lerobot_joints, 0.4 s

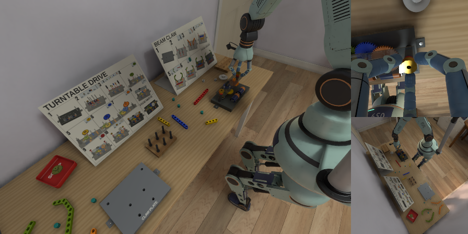R joints 30 20 120 10 31 92, 334 -210 816, 0 0 -100, -65 -76 0, 26, tips 0 -21 145, 19 6 145, -19 12 146. Torso joints 193. Base. Camera 108 572 1355, 44 -48 -76, -79 -62 -6
{"j1.pos": 30.2, "j2.pos": 20.3, "j3.pos": 119.8, "j4.pos": 10.1, "j5.pos": 31.1, "j6.pos": 92.5, "grip.pos": 18, "thumb_x.pos": 0.0, "thumb_y.pos": -21.1, "thumb_z.pos": 145.5, "index_x.pos": 18.7, "index_y.pos": 6.2, "index_z.pos": 144.9, "middle_x.pos": -18.8, "middle_y.pos": 12.2, "middle_z.pos": 146.2, "t1.pos": 192.8, "forward.pos": 0.0, "left.pos": 0.0, "turn_left.pos": 0.0}

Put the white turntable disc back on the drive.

{"j1.pos": 30.3, "j2.pos": 18.8, "j3.pos": 119.6, "j4.pos": 9.6, "j5.pos": 32.9, "j6.pos": 92.0, "grip.pos": 23, "thumb_x.pos": 0.0, "thumb_y.pos": -23.8, "thumb_z.pos": 146.5, "index_x.pos": 21.4, "index_y.pos": 11.3, "index_z.pos": 146.0, "middle_x.pos": -20.7, "middle_y.pos": 12.5, "middle_z.pos": 146.2, "t1.pos": 192.8, "forward.pos": 0.0, "left.pos": 0.1, "turn_left.pos": 0.0}
